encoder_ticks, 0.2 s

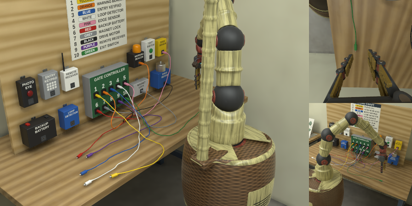R joints 34 12 33 90 -6 39 44, 505 -335 895, 3 -10 -99, 96 28 0, 44. Torso joints 163. Base. Camera -887 1087 1733, 71 -55 -43, -61 -79 0
2431,2190,2422,3077,1985,2496,2551,44,163,0,0,2048

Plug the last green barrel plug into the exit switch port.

2443,2186,2443,3097,1976,2462,2600,44,163,0,0,2048
